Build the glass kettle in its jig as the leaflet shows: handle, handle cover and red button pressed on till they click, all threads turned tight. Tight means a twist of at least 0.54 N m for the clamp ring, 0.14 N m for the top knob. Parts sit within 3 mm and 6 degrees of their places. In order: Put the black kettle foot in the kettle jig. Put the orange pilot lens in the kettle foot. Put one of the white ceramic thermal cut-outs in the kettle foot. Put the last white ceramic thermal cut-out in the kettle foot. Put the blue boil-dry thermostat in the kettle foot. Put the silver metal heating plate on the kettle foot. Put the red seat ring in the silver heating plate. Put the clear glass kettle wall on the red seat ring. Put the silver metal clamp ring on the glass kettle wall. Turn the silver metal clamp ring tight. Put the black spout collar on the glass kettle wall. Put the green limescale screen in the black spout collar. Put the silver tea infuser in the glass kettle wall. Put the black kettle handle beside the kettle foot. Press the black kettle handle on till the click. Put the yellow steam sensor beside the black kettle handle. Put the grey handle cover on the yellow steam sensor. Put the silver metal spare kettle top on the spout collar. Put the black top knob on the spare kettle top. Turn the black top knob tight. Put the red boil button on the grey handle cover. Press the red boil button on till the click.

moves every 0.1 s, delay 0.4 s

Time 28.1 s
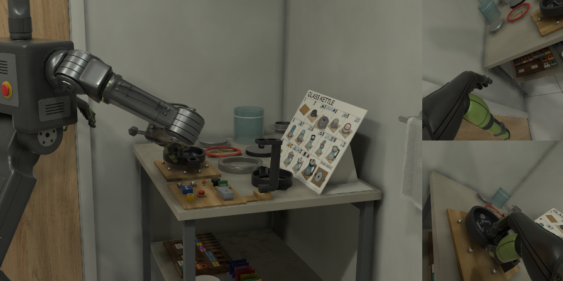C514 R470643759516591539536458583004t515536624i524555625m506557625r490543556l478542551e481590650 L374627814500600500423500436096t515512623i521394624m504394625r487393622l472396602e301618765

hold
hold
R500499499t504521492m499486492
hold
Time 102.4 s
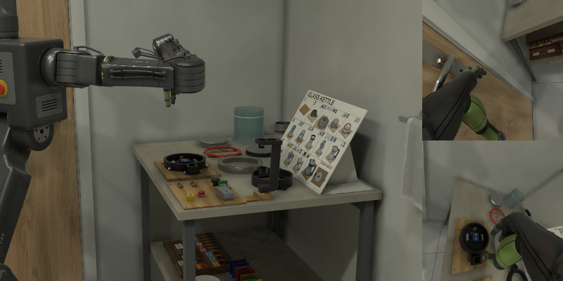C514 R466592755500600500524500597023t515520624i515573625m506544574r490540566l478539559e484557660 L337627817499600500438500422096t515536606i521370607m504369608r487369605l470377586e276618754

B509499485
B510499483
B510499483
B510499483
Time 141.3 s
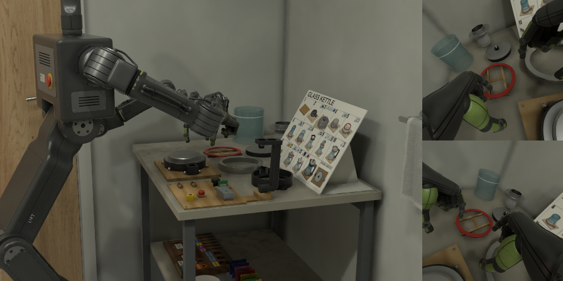C514 R510635794484594531564486576043t515507624i515586625m506544573r490540565l479539559e494592682 L487639820513597478415499447047t515496625i515411625m506456574r490460566l478461559e390622806

R511508512499506502500 L511503519498498497500
R505503505500504500500 L505500508499499498500
L501499501
hold
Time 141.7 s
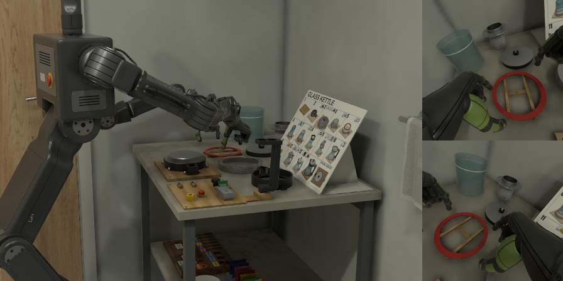C514 R521644807478593530578498563046t515505624i515589625m506543574r490540566l479539559e489591702 L498643839521593471419500442047t515496625i515411625m506456574r490460566l478461559e397616812

hold
R499505499 L498506499
R498510500 L496513499
R497514501 L497517498
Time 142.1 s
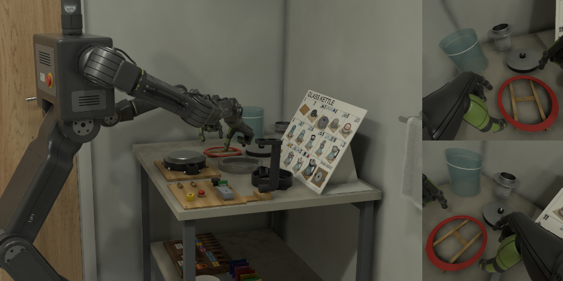C514 R524645810479593531581499559046t515505624i515589625m506543574r490540566l479539559e487590709 L500644842523592470419501441047t515496625i515411625m506456574r490460566l478461559e400613813

R497515501 L499516497
R497513501 L500513497
R498509500500500500500 L501509497
R497504501 L502504495
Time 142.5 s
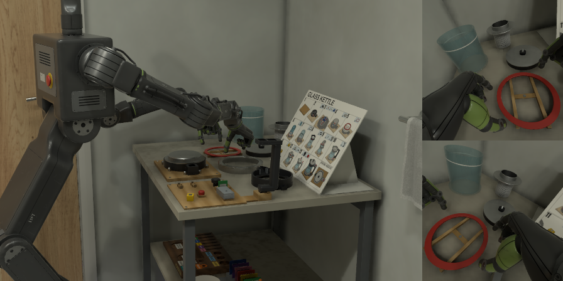C514 R523648810479593531581499559046t515505624i515589625m506543574r490540566l479539559e486591710 L499648842523593470420501441047t515496625i515411625m506456574r490460566l478461559e399614812

R496501502 L502500494
R496499503 L502498495
R497498502 L502498496
R497498501 L502498497
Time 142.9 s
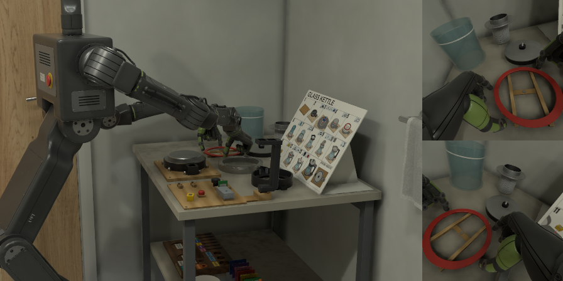C514 R523654811479593530581499559046t515505624i515589625m506543574r490540566l479539559e483593713 L499653842523593470420501441047t515496625i515411625m506456574r490460566l478461559e399615811

R497498501 L501498496
Rt501500500
L500499497i501501500
Li502501500
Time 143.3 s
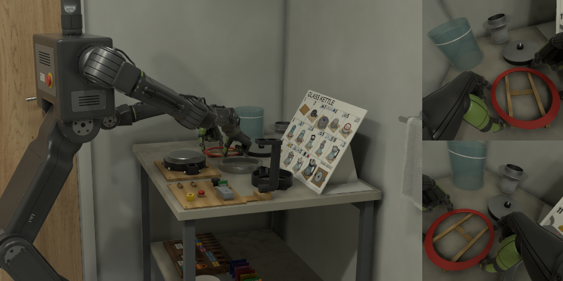C514 R522654812479593530581499559047t515505624i515589625m506543574r490540566l479539559e482593714 L501653840523593470420501441047t515496625i514410625m506456574r490460566l478461559e399615810

Rt502500500 Lt502500500
R498497500 L500497498
R497490499 L500491497
R496483497t503501500 L499484495
R491478490 L495479489500501501500
R486477483500501500500i501500500e515499473 L490478482500502501500
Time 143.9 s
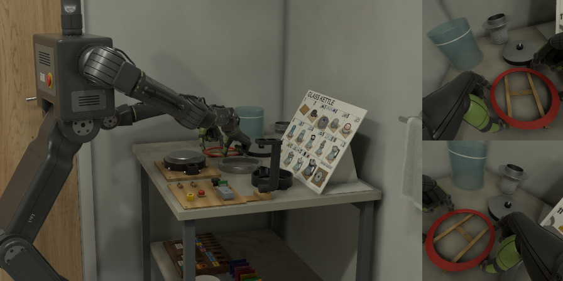C514 R522654813479593530581499559048t514504624i514589625m506543574r490540566l479539559e482593715 L501653840523593470420501440048t514496624i515410625m506456574r490460566l478461559e400615810

R480477475500502501500e516501465 L485478474500503500500i502502501
R476477469500503501500t503501501i502499501e513504461 L480478468500504500500t503499500
R473479465500503501500e509505461 L478479465500504500500
R473479465501503500500t503502501e507503463 L478480465500504500500
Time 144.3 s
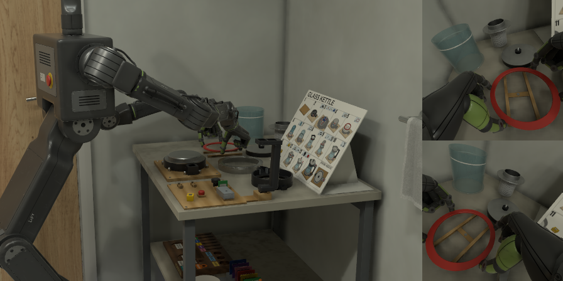C514 R520648810479593530581499558048t514504624i514590625m506543574r490540566l479539559e485593710 L499647838522593470419501441048t514496624i515410625m506456574r490460566l478461559e399616810

R472483465501503500500t502502500i501500500 L478484464499504500500t501496500i500503500
R472487464500503501500t501506500i500495500m500500498r500500498l500500499 L477488463499504500500t500494500i500505500m500500497r500500497l501500498
R471493463500503501500m500500497r500500497l500500497 L476493462499505500500
R471497462500503501500i500494500m500500497l501500497 L476498461499505501500m500500497r500500497l501500497
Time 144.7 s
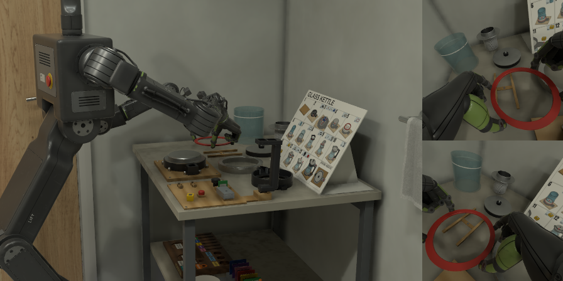C514 R510639797481593531584499554048t515503625i515590626m506543574r490540566l479539559e491594694 L491638825522593470417502444048t515496624i515410626m506456574r490460566l478461559e392620808

R470502462500503501500t502505500m500500497r500500497 L476503461499505501500t502498500i501503500m500500497r500500497
R471504463500503500500t502506500m500500497r500500497l501501498e493505469 L476505462500504500500t502499500i501502500r500499498l500499498
R473506465500503500500t502505500i501496500m500500497e493504471 L477507464500504500500i501501500m500500499
R475507469500503500500t501503500i501497500r500501498e492505474 L479508468499504500500t501499500m500500501r500499500
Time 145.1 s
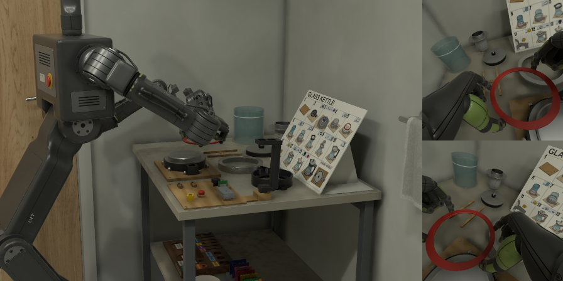C514 R499635782482593533587499550046t514505624i514589626m506543572r490540564l479539558e491597678 L481634811520593469414502449046t514494624i514411625m506456571r490460563l479461558e384624804

R481508478t502502500i501498500 L485509476r500500501l500500501
R489507487500501501500i501499500m500500501r500501500l500500501 L491507485499502500500t501500501i501501501m500500502r500500502
R494505494m500500502r500500501 L496504493l500501502
Rt502502500r499500502 L498502497
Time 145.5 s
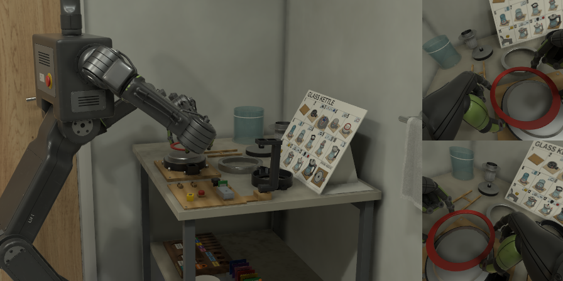C514 R488637766484593534589499546046t514505624i514588625m506543569r490540561l479540555e489599665 L472637796518593468412502453047t514495624i514410625m506456569r490459561l479460555e375628798

Rm500500502l500500501 Lt502498500i501503500m500500501r500500501
Ri501499501r500500502l500500501 Lt502495500i501506500m500500499r500500499l501500499
R498500501t502501501m500500502l500499501 L499499498501501500500m500500497r500500498l501499498
R499505501502500500500l500499501 L499502498502501501500r500500497
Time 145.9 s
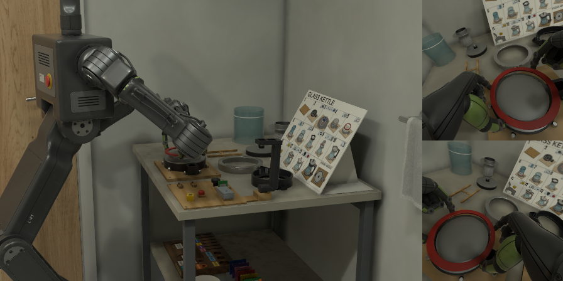C514 R484640761484593534590499544047t514504624i514589625m506543570r491541561l479540556e486601659 L469639791518593467411501455048t513496625i514410626m506456571r490459563l478461557e370630795

R498510501503500501500t502502501i501498500 L499505498503501501500m500500497l500499498
R498511500t503506500i501496500m500500499 L499508498t501497500i502503500r500499498
R498508501i501495500m500500498r500500498l501501499 L499508499501500500500t501498500i502502500r500499500
R498505501501500500500t503506500m500500497l501501498 L499505499t501499500i502501500m500500501r500500501l500500501
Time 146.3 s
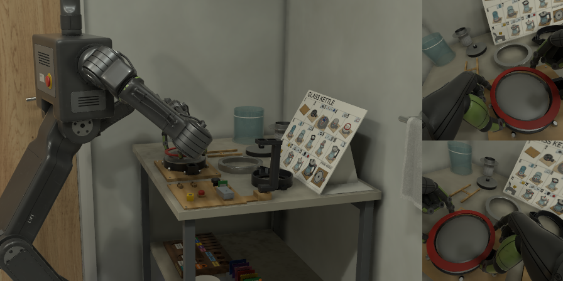C514 R484641761484593534590499544048t513504624i514590626m506543572r490541563l479539557e486601659 L469640791517593468410501455046t514494625i514411625m506456570r490459562l479460556e370630795

Rm500500497r500500497 Lt501500500m500500502
Rt502500500i501500500 L499500498i501501501m500500503r500501502l500501502
Rm500500501r500500501l500500501
Rm500500503 Lt501500500m500500502
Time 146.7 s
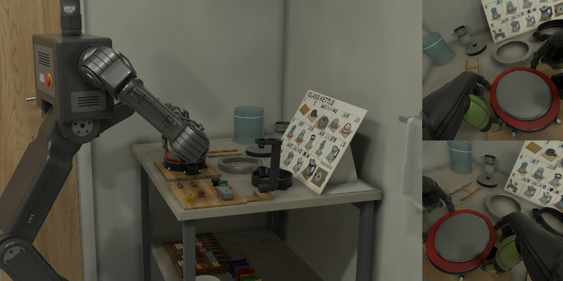C514 R484645761483592536590499544046t514505624i514589625m506543571r490541563l479539557e484603657 L468643791516594470411501455046t514494624i514411625m506456567r490458560l479460555e369630795

R499500501r500500503l500500502 L499501498t501498500i501504500
R499501501 L499502499t501497500i501505500m500500499r499500499l501500499
R500501499 L498501500499501500500t501496500i501505500m500500498r499499498
R501500497499500500500 L497500503m500500497l500499498
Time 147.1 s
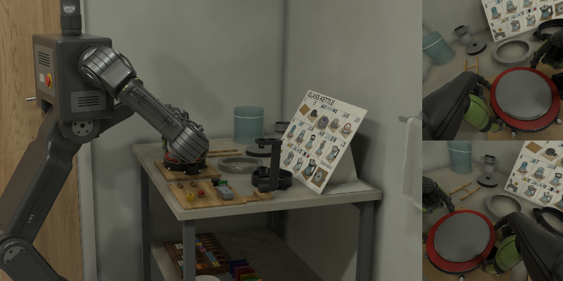C514 R484645761483591537590499544048t514504624i514589625m506543569r490541562l479540556e484603657 L468643791516594470411501455047t514495624i514410626m506456570r491460563l478461557e369630794

R502500494 L496500505t501498500i501503500
R503499492m500500501l500499501 L495499507t501497500i500503500
R504495490i500501500m500500503r499500502 L494496509t501504500i500497500m500500506r501502504l501502503
R504491491l500500502 L495491509t500504500m500500506
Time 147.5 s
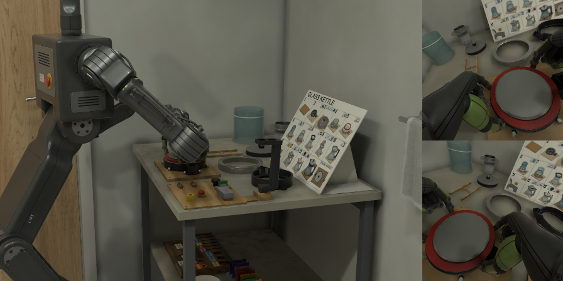C514 R484646761483591537590499544048t515503624i515589625m506543571r491541564l479540558e484603657 L468644792516594470410501456045t514494624i514411625m506456570r490459561l479461556e368630794

R503490493l500500501 L497489505i500497500
R501493497 L499492502r500500502l500500502
hold
L499499500r499499501
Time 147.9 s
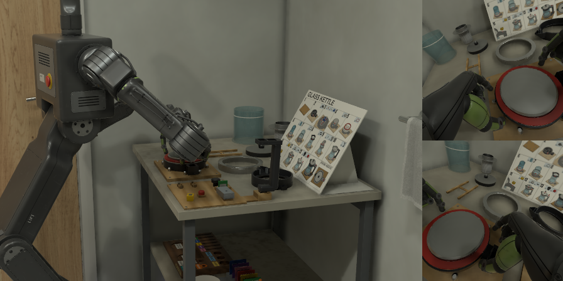C514 R486645757483592536590499544047t515505624i515589625m506543573r490541565l479539558e484602654 L466643795516594469410501456043t515493624i515413626m506457571r490460563l479461556e367629796

L499499500
R499495499 L499494500
R500489499500499499500 L498487500
R507480491498497498500 L498483501
R516473480495496497500 L499482501
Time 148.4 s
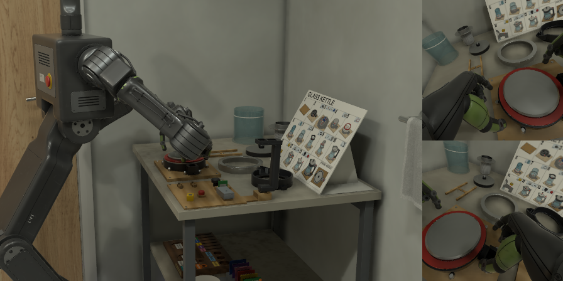C514 R487643756483592536590499544047t516505624i515590625m506543574r490541566l478539559e485600652 L466641796516594469410501456047t515496624i515411626m506456574r490460566l479461559e367629798

R523468472493495495500 L499485500
R526466468493493495500
R526465467492493495500 L499498499
R527464467492493495500
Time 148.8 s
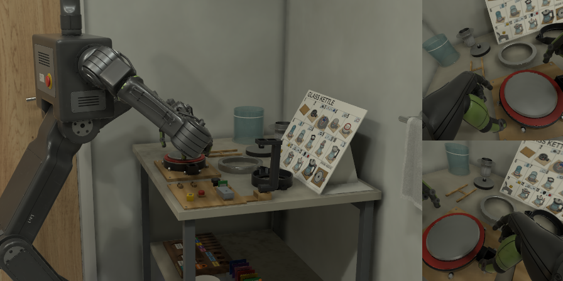C514 R488638755484592535589498546047t516505624i515590625m506543574r490541566l478539559e486597651 L466637796516594469410501456047t515496624i515411626m506456574r490460566l479461559e369628799

R526465467492493495500
R527464467492493494500
R527465468492494494500
R527465467491494495500
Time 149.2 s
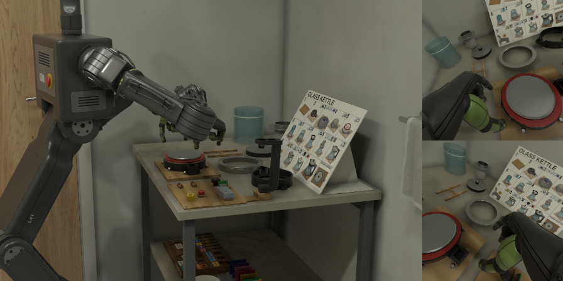C514 R499625741488596524585498553047t516505624i515590625m506543574r490541566l478539559e489583640 L466633796516594469410501456047t515496624i515411626m506456574r490460566l479461559e371628800

R525466469492494495500
R523468472493494495500
R516474480495496497500
R508479490497498498500
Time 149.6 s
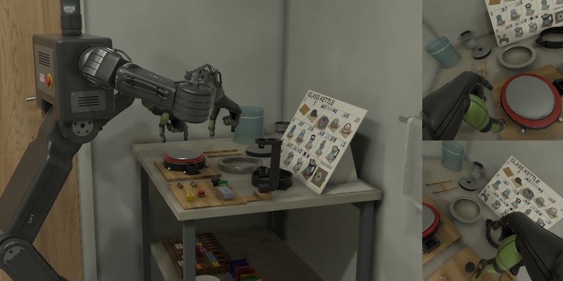C514 R511610727494599511579498561047t516505624i515590625m506543574r490541566l478539559e487569630 L466633796516594469410501456047t515496624i515411626m506456574r490460566l479461559e371628800

R502487497
hold
R498498501
hold
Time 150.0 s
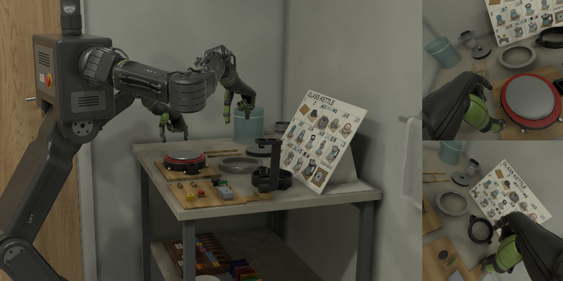C514 R521597714499600501574499567047t516505624i515590625m506543574r490541566l478539559e484563625 L466633796516594469410501456047t515496624i515411626m506456574r490460566l479461559e371628800

hold
hold
Re500497499
R498499503 L498499502
hold
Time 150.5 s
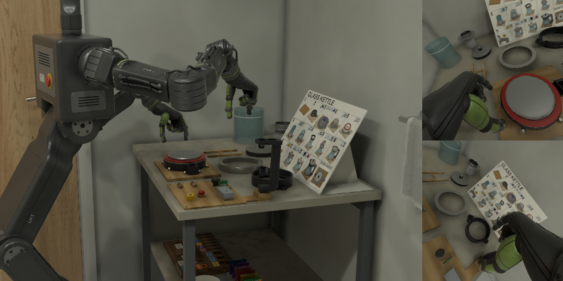C514 R522593714500600500573500568047t516505624i515590625m506543574r490541566l478539559e484562625 L466633796516594469410501456047t515496624i515411626m506456574r490460566l479461559e371628800

hold
hold
hold
Lt500505500i500493498m500499505r500500501
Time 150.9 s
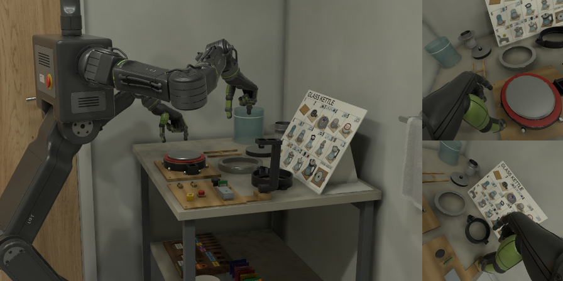C514 R522593714500600500573500568047t516505624i515590625m506543574r490541566l478539559e485561625 L466633796516594469410501456047t515496624i515411626m506456574r490460566l479461559e371628800

Lt500515499i502484496m498488524r499498515l501502505
Lt500531490i504468487m497454540r497475542l499493529
Lt502533485i505468485m498423531r496434546l494459545
Lt502525484i504478488m499425510r498415524l488422527
Lt499513489r500435500l488422498
Lt499505495i501495496l495454484
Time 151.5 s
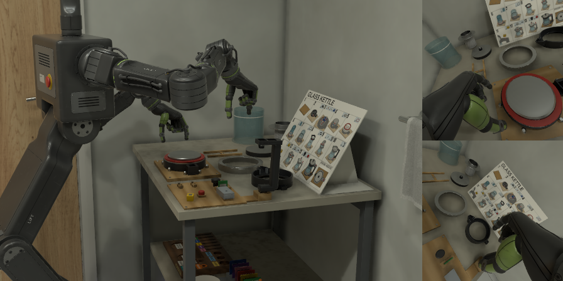C514 R522594714500600500573500568047t516505624i515590625m506543574r490541566l478539559e485561625 L466633796516594469410501456056t515501624i515404624m506455581r490460569l479462560e371628801

Lt499502498r501489494l502485488
Lr500493496l503495494 B501500500
Ll501495494 B508497501
Lr500498499 B520492502
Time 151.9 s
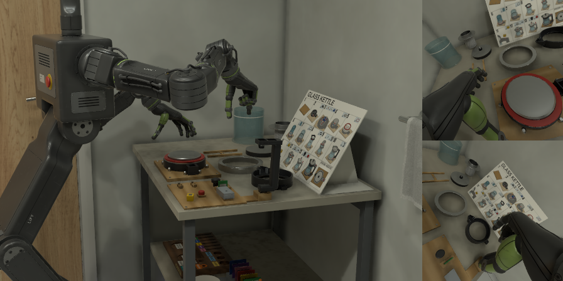C514 R522594714500600500573500568047t516505624i515590625m506543574r490541566l478539559e485561625 L466633796516594469410501456096t516535608i520373610m503374611r487381611l468394600e371628801

Ll500498498 B533487504
B543484505
B548482505
B547482505
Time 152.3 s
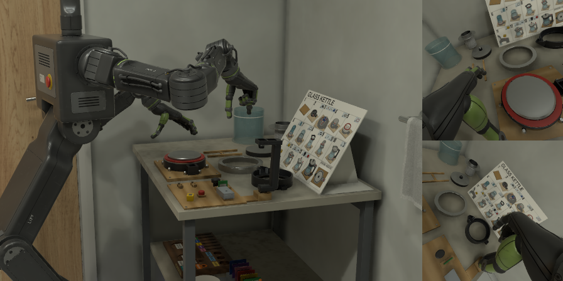C514 R522593714501600500573499568047t516505624i515590625m506543574r490541566l478539559e486561626 L466633796516594470410501456096t515537606i521370607m503370609r487370604l470377586e372628801

B540484504
B530488503
B516493502
hold
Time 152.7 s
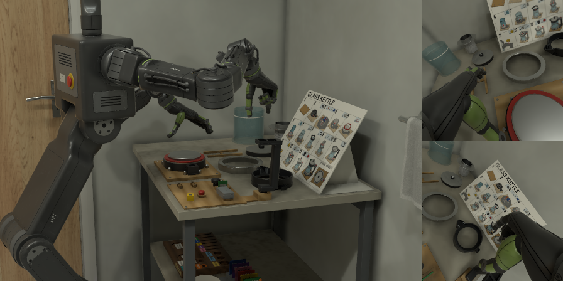C514 R541594720500600500572500569047t516505624i515590625m506543574r490541566l478539559e505561630 L484633801517594470411501455096t515537606i521370607m503370609r487369604l469375584e389628804

hold
hold
hold
hold
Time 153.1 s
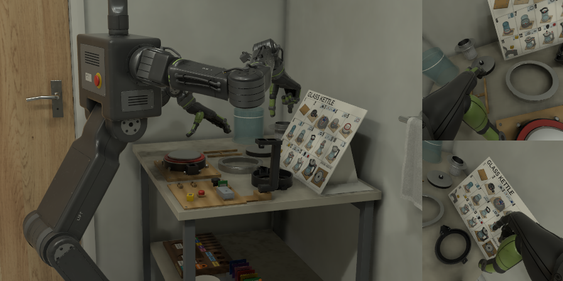C514 R556594723500600500572500570047t516505624i515590625m506543574r490541566l478539559e520561633 L498633804517594470411501454096t515537606i521370607m503370609r487369604l469375584e401628806

hold
hold
hold
hold
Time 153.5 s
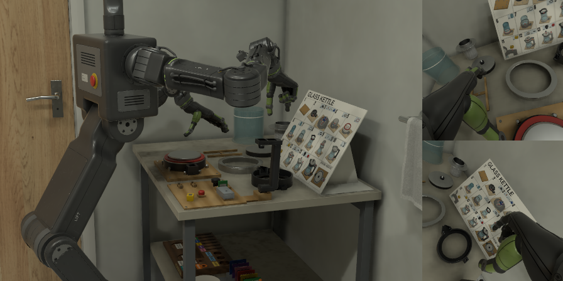C514 R554593723501600500572499570047t516505624i515590625m506543574r490541566l478539559e520561633 L496633804517594470411501454096t515537606i521370607m503370609r487369604l469375584e401628806

hold
L503496507501499500500t500498501i500501501r500503502l501501502
L508492515502499501500t500496502i500502501m501501500
L513488524502498502500t500498501i500501501m501500500r500502502
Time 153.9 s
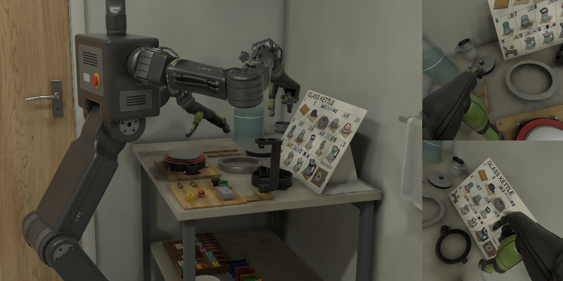C514 R555594723500600500572500570047t516505624i515590625m506543574r490541566l478539559e520561633 L497633804517594470411501454096t515537606i521370607m503370609r487369604l469375584e402628806

L517485532503497503500t500498502i500501501m500501501
L520481538504496503500
L522479540505496503500t500499501i500501501
L522479541505496503500
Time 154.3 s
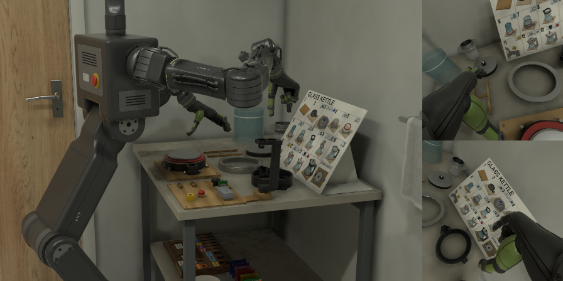C514 R555594723500600500572500570047t516505624i515590625m506543574r490541566l478539559e520561634 L498632807517594471412501453096t515535607i521371608m504370609r487371606l470377585e404627808

L522479542505496502500t500498501i500502501m500501500
L522480542505496502500t500501500i500500501m500501501
L523482542505496503500
L524487543505496503500
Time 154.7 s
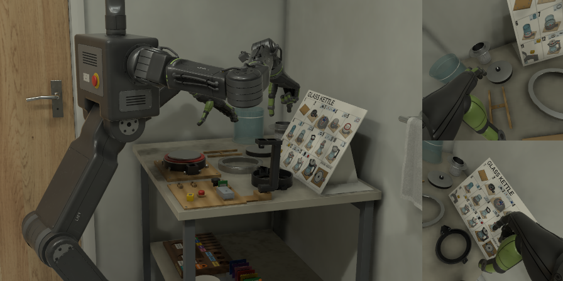C514 R555594723500600500572500570047t516505624i515590625m506543574r490541566l478539559e520561633 L507625822513596477414499449096t515533609i521372609m504371609r487372607l470377586e416621816

L524492544505496503500
L523495544505496502500
L523498544505496502500
L524499545506495503500
